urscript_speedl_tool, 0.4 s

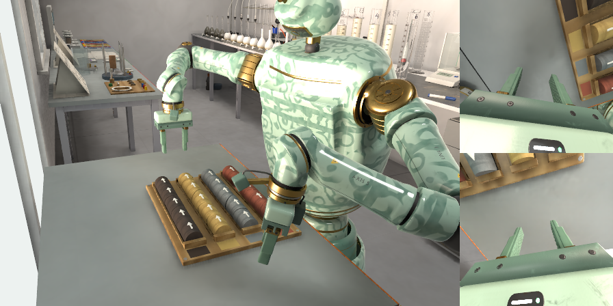R -167 444 1097, 0 100 -1, -92 0 -40, 56. L 82 444 591, -19 98 3, 19 0 98, 56. Base. Camera 526, 1 39 92, 100 -2 0

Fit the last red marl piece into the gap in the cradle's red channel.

speedl(in_tool([-0.017, 0.002, 0.000, 0.00, 0.00, 0.00]), a=5) # right
rq_move(125) # right
speedl(in_tool([0.001, 0.000, 0.001, 0.00, 0.00, 0.00]), a=5) # left
rq_move(125) # left
set_base([0.000, 0.000, 0.000])
